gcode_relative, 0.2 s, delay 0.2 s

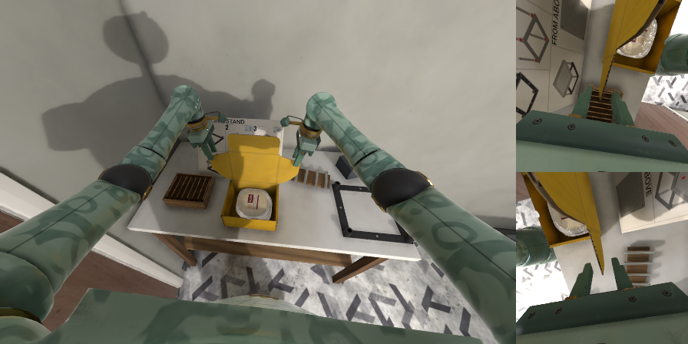R 580 -89 246, -1 17 -99, 100 0 -1, 35. L 580 235 248, -1 -17 -99, -100 1 1, 35. Base. Head 6 49. Camera 105 8 701, 66 7 -75, 10 -99 0

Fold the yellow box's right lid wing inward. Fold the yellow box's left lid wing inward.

T1 G91 G1 X-0.2 Y0.7 Z-2.4
T2 G91 G1 X0.2 Y-0.8 Z-1.6
